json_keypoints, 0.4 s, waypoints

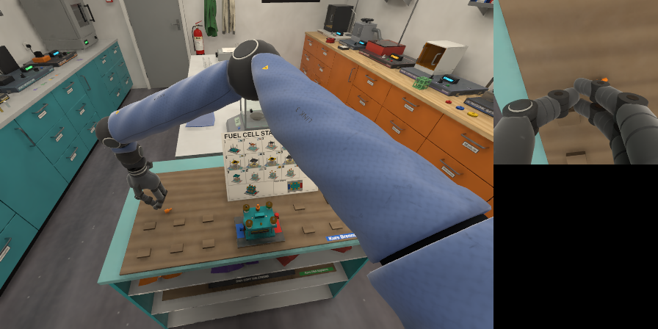R 682 334 73, 1 0 -100, -12 -99 0, 0, tips 0 -6 176, 15 7 178, -15 8 177. Base. Head -4 42. Camera 141 -5 753, 74 -5 -67, -6 -100 0
{"arm": {"points": [680.9, 334.3, 193.0, 683.5, 343.8, 73.0, 681.1, 324.0, 73.0], "thumb": [0.0, -6.5, 175.5], "index": [15.2, 6.7, 177.7], "middle": [-15.2, 8.1, 177.4]}, "base": [0.0, 0.0, 0.000], "head": [-0.063, 0.733]}

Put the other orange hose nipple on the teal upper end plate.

{"arm": {"points": [680.9, 334.0, 193.2, 690.8, 404.8, 73.1, 673.8, 262.5, 73.3], "thumb": [0.0, -79.9, 180.9], "index": [15.2, 73.2, 183.1], "middle": [-15.2, 81.3, 180.8]}, "head": [-0.066, 0.733]}
